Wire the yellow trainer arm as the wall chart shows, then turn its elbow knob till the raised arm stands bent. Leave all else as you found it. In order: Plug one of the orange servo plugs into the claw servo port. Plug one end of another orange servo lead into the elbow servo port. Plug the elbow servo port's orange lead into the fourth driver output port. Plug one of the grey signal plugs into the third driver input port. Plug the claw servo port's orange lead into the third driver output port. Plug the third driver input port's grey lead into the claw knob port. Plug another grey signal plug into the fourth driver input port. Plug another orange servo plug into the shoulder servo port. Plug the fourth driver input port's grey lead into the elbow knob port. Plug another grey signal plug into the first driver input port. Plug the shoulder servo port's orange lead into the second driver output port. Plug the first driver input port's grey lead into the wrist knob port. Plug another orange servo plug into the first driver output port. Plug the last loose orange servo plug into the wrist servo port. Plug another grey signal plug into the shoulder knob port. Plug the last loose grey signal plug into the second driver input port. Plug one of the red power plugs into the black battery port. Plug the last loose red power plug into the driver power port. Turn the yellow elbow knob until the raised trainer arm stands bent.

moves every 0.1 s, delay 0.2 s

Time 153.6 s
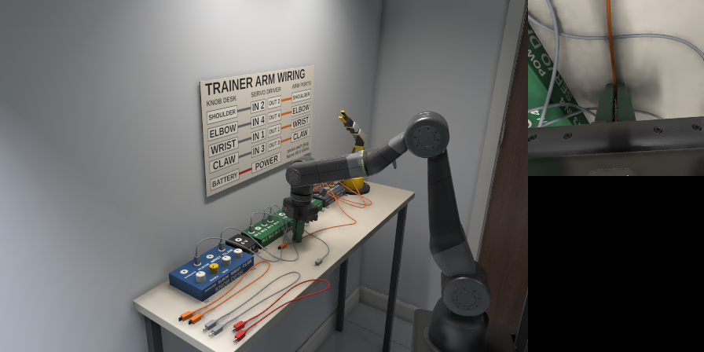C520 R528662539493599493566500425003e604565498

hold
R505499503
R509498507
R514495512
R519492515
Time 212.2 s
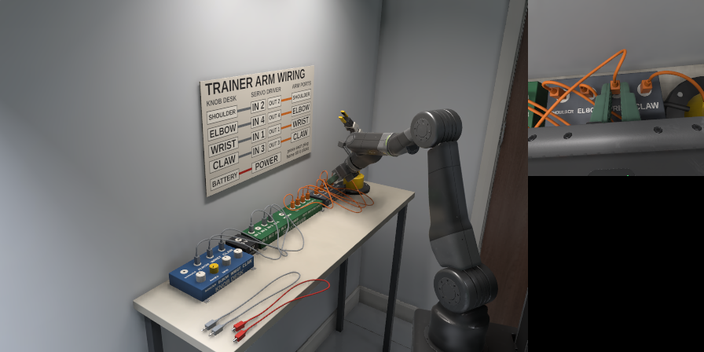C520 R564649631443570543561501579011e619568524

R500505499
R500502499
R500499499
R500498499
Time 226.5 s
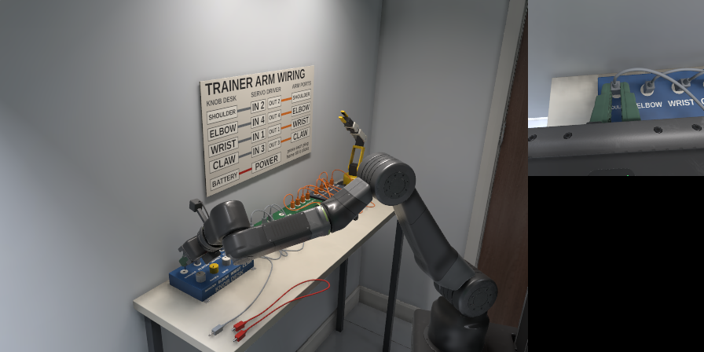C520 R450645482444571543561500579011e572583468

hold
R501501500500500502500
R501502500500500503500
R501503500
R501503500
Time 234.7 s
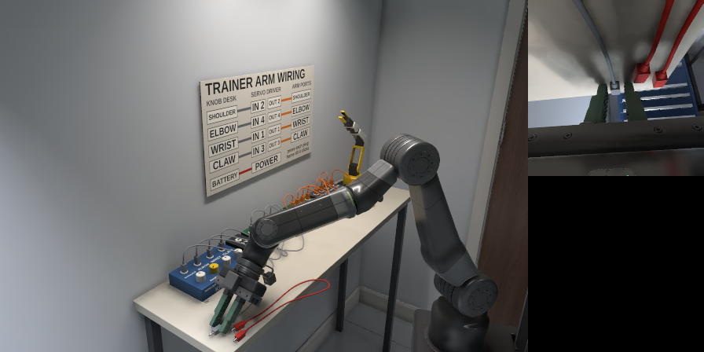C520 R476660435454571447575500434021e585573473

hold
hold
R501499500
hold
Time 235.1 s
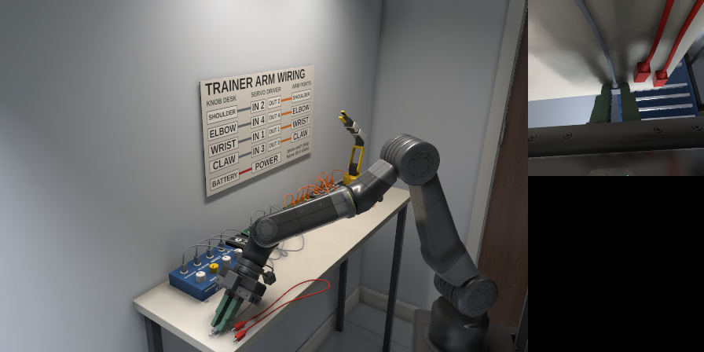C520 R476660435454571447575500434011e585573473

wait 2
R501492502
R500483505502498501500
R497474513507495501500
R494469520511492501500
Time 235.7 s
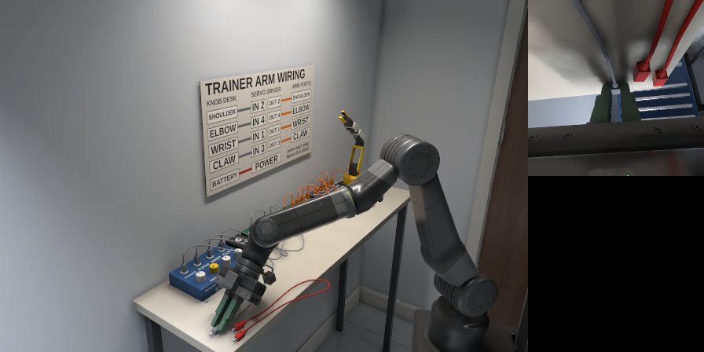C520 R476659436454571447575500434011e586573473

R493467525513490501500
R492468527515489502500
R494470529516489502500
R498474530515489501500
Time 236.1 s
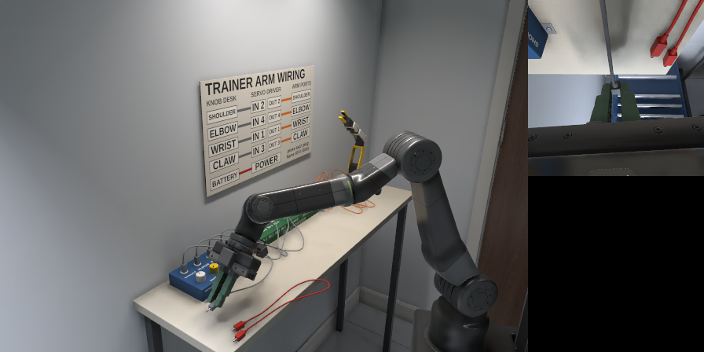C520 R473647443458578453582510443011e587572474

R507484533515488501500
R515493535516488502500
R521498537516489502500
R523500537515489501500
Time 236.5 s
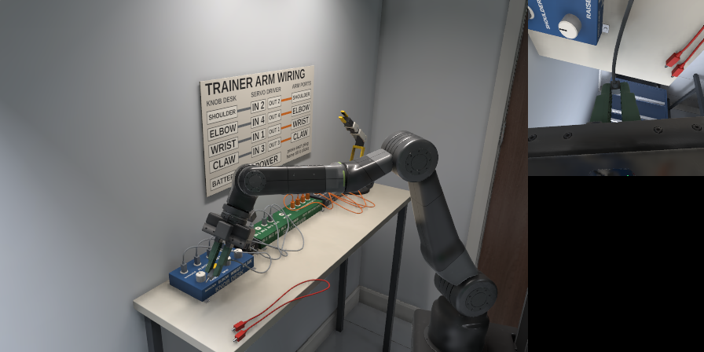C520 R472637457463586466590523463011e586572476

R524501538515489501500
R524501538516489501500
R524501537516489502500
R523501537516489502500
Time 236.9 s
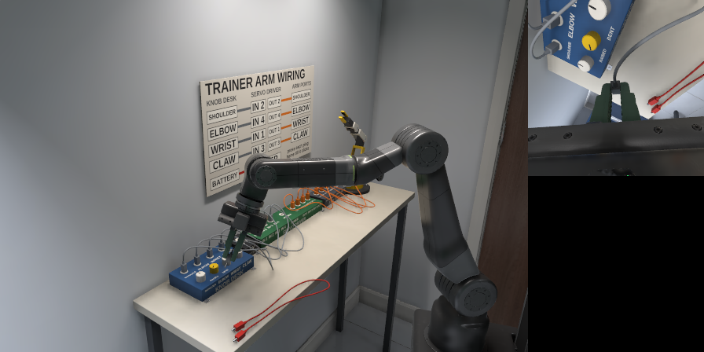C520 R481637473466592480594532485011e594568480

R524501537516489501500
R524501537516489501500
R524501538516489501500
R523500538516489501500
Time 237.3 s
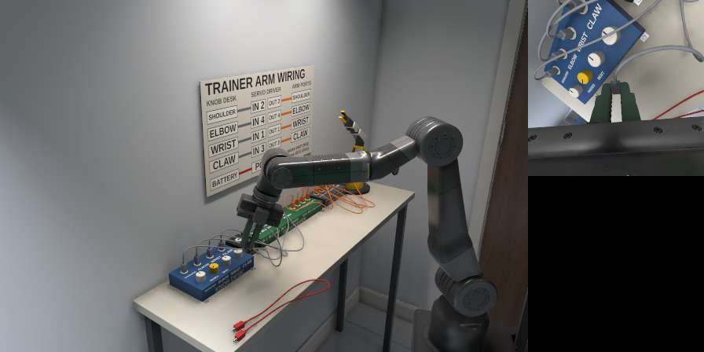C520 R491637489465594496593535509011e602565482

R522496537516489501500
R521491536516488502500
R520485535515488502500
R519481534515489501500
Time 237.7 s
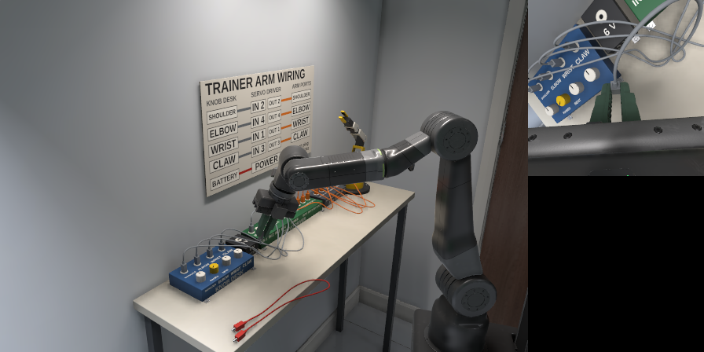C520 R501637506463592513589531533011e612562484

R517480534516490501500
R514482534516489502500
R502487534516489502500
R490492533516489501500
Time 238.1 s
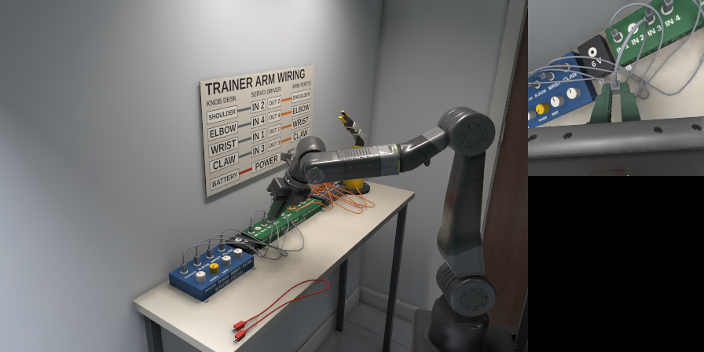C520 R508631519458587524582525552011e622560486

R479497533516489501500
R474500533515489502500
R472507531512491502500
R473516527509494502500
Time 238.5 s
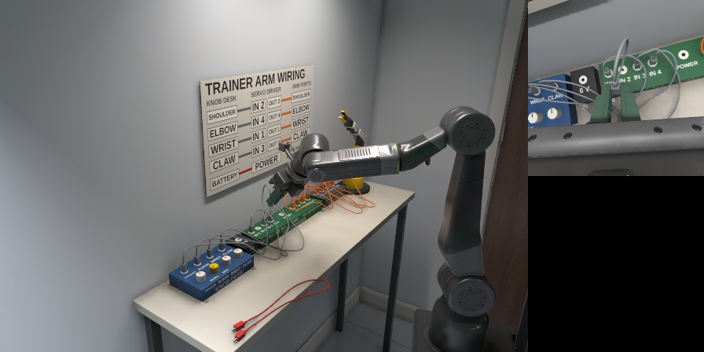C520 R507626534451579536570511570011e621560487

R480529519505497501500
R489537509502499501500
R500534500
R508525493
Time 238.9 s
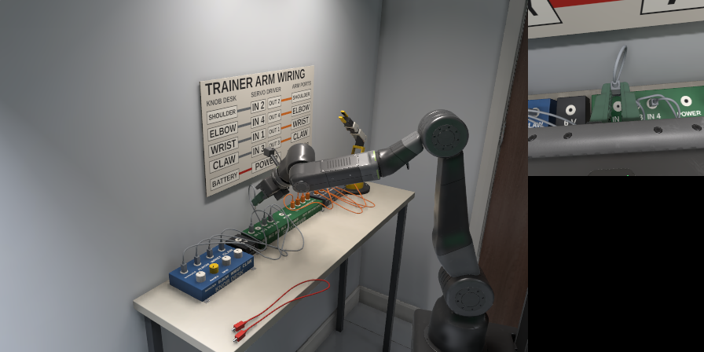C520 R495631546445572543561500579011e608563491

R512513491
R511505492
hold
hold
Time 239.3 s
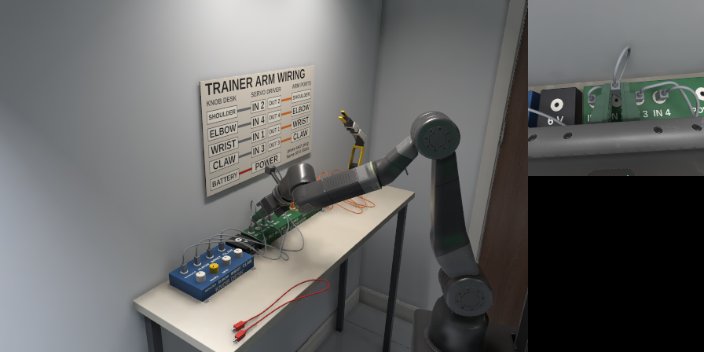C520 R496645546444571543561500579011e606564491

hold
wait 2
R501499499
R501499498
hold
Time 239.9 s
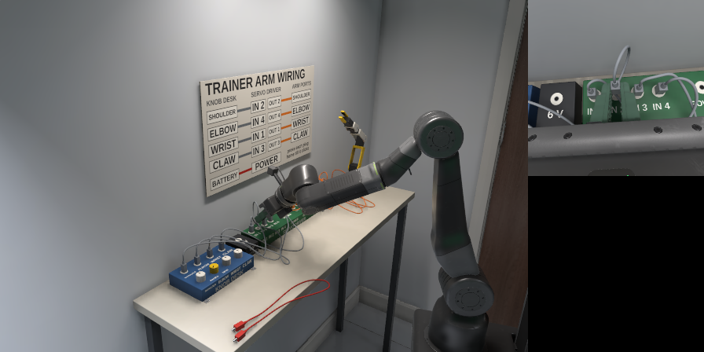C520 R498645545444571543561500579011e607563491

hold
hold
R500502501501500501500
R499504501501500502500
R500505500
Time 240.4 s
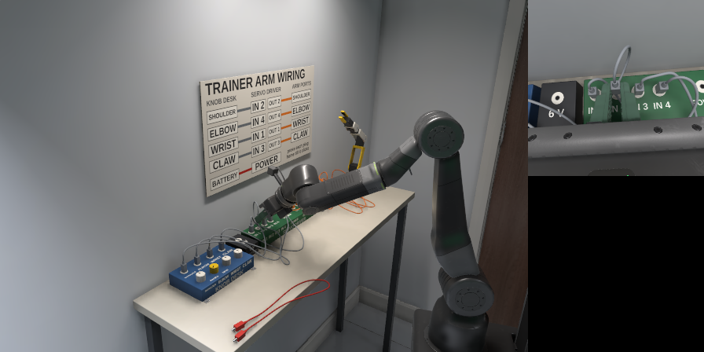C520 R498645544444571543561500579011e607563491

R501504499
R501506500
R501509500
R500511500
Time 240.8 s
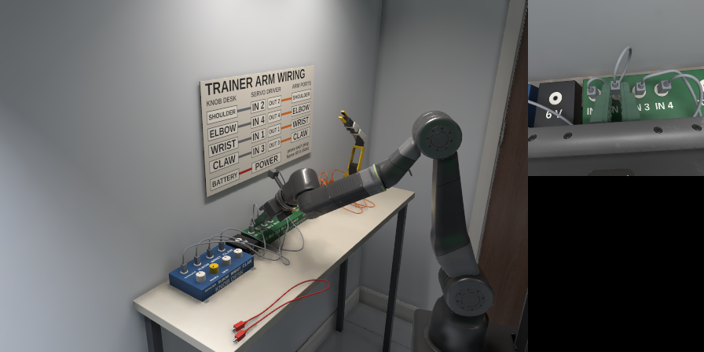C520 R497647544443570544561501579011e606563491

R500512500
R500511500
hold
R500506500
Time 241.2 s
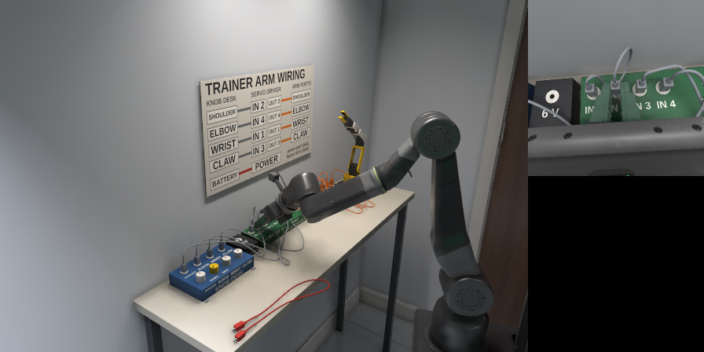C520 R497649544442569544561501579011e605564492

R500503500
R500502500
R500502500500500499500
hold
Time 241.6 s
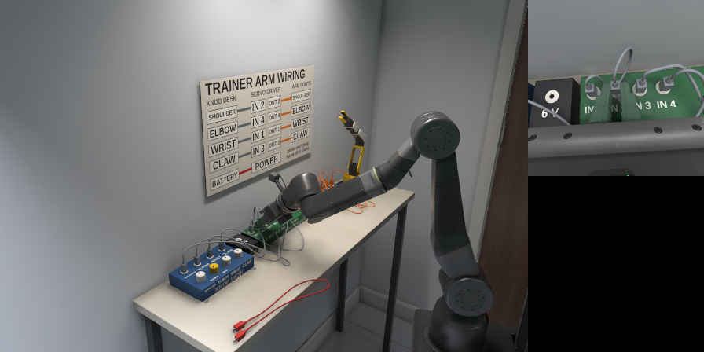C520 R497649544442569544561501579011e605564492

hold
R500498500
R500495500
R500491500
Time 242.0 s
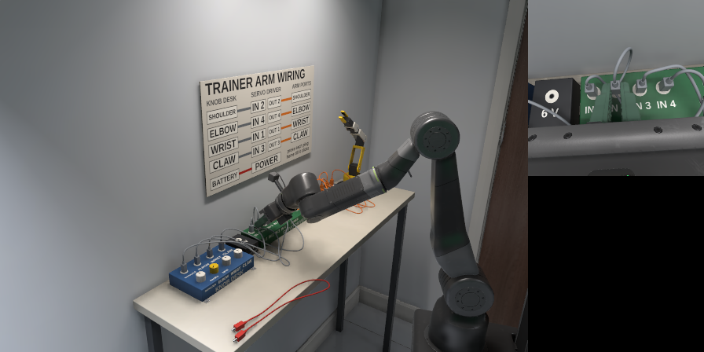C520 R497649544443569544561500579011e605564492

R501488500
R502483499
R503479499
R507471498
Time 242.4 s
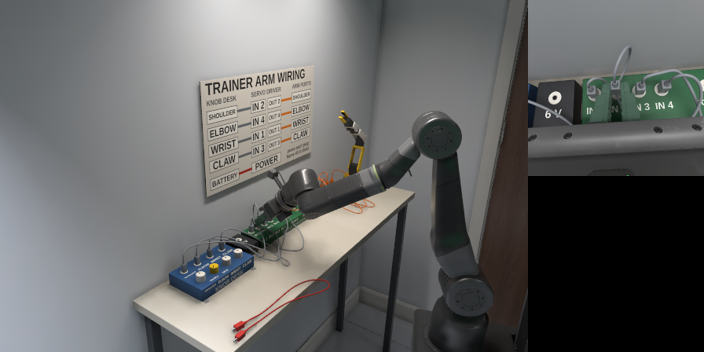C520 R497647544443570544561500579011e607563491

R514467497
R528471497
R540480500
R546491507
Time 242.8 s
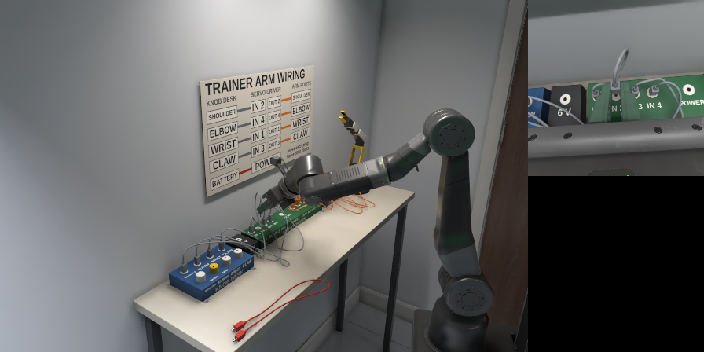C520 R501635544443569544561500579011e614561489

R546500512
R537504514
R526504512
R514503507
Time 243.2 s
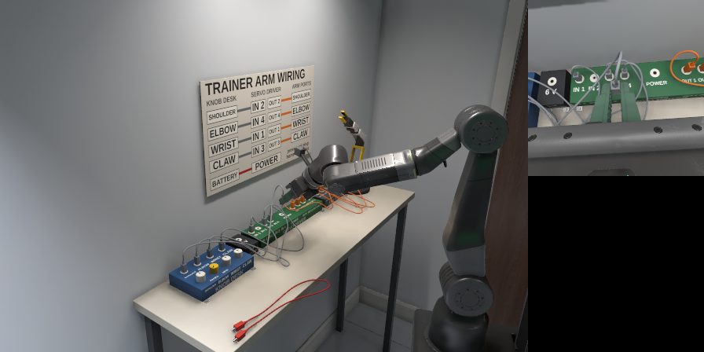C520 R519630546443569544561500579011e632559486

hold
R500500500
hold
hold
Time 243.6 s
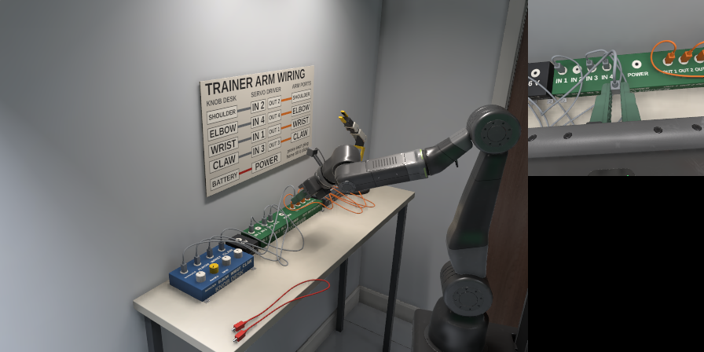C520 R526631549443569544561500579011e636559485

hold
R495502495
R488505489
R480508481
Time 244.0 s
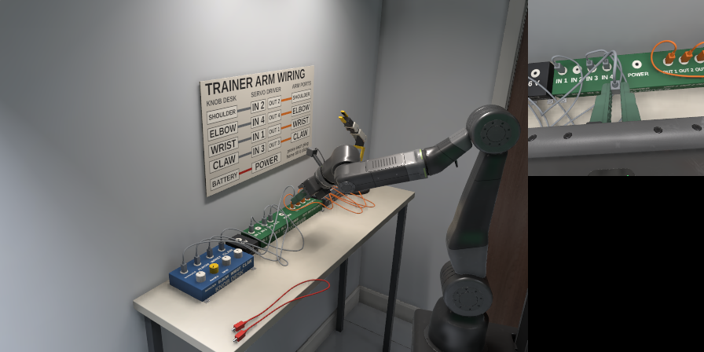C520 R526632549443569544561500579011e636559485

R474510477
R471512479
R471514486
R472515493
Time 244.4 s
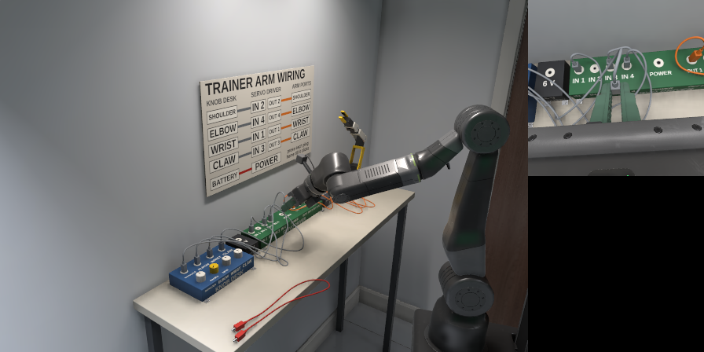C520 R518635542443570544561500579011e630559486

R474515499
R478512504
R483510507
R488507506
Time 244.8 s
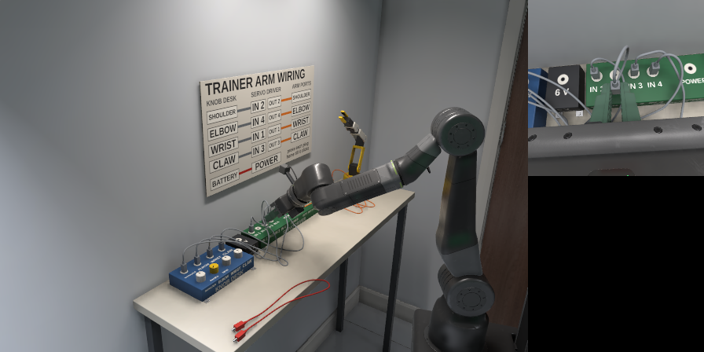C520 R504642539443570544561500579011e617561488

R492504505
hold
hold
R501499500
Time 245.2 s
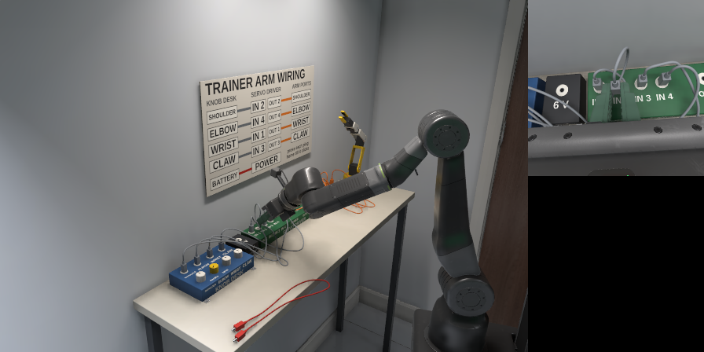C520 R499645541443570544561500579011e610562490

hold
R501499499
R506495496
R512491491
R520489481
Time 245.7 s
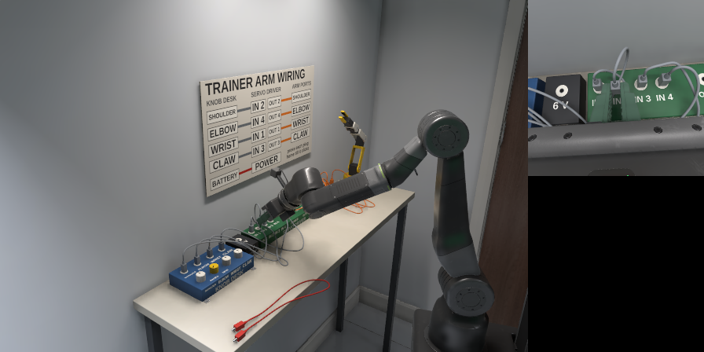C520 R499645541443570544561500579011e610563490

R525489471
R528491462
R527496457
R522501453500498500500
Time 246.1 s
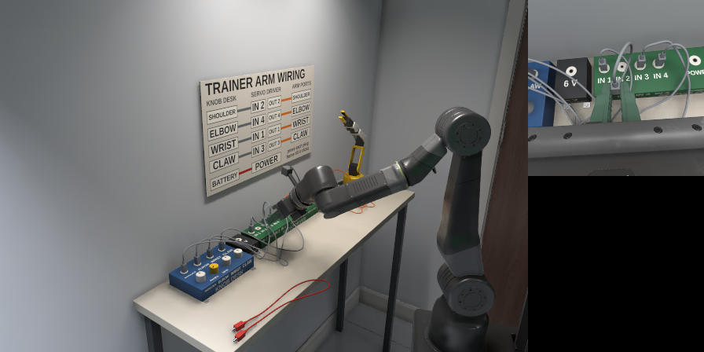C520 R508640531443569544561500579011e620560487

R515503451500497500500
R507506449499496500500
R499508448499495499500
R491508449500494499500
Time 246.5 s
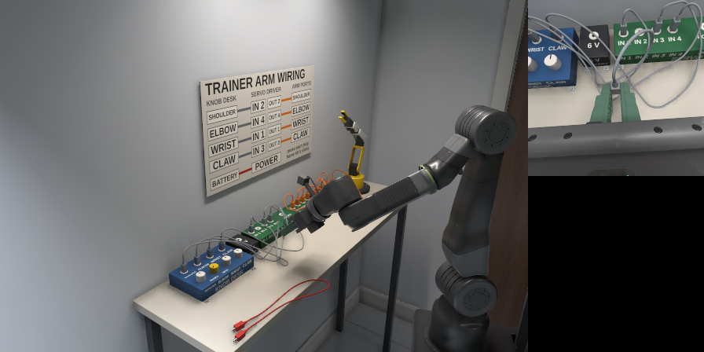C520 R517640511441569543559500581011e631559484

R485507451500493500500
R477506456499491500500
R472503465499490500500
R476500486499491500500
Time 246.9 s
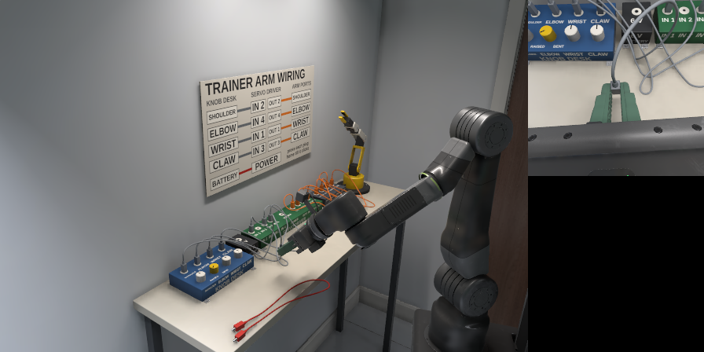C520 R513644489438569538551499586011e628559482

R485496509500492500500
R495493531500492500500
R503492545500493500500
R507493552500495501500
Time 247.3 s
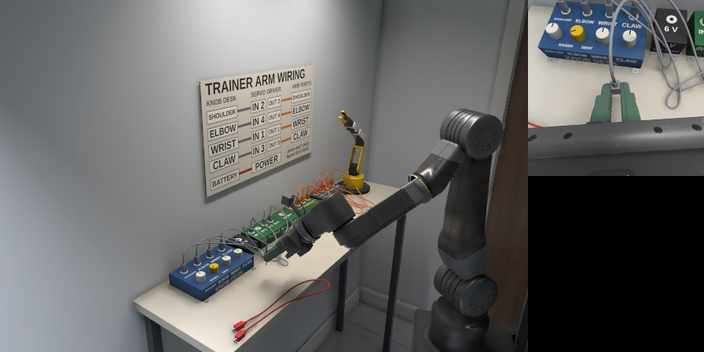C520 R504643486434570529540500592011e622560480

R507494553500496501500
R507496553
R507497553501499500500
R505499551501499499500
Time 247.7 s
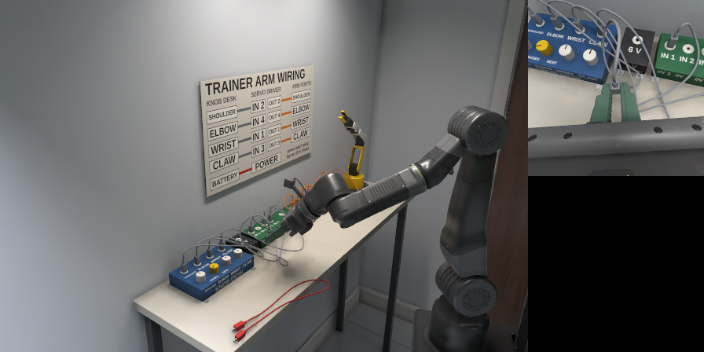C520 R506641509431569522532501595011e627559484

R502500547500499499500
R496504541
R490507534
R486509526
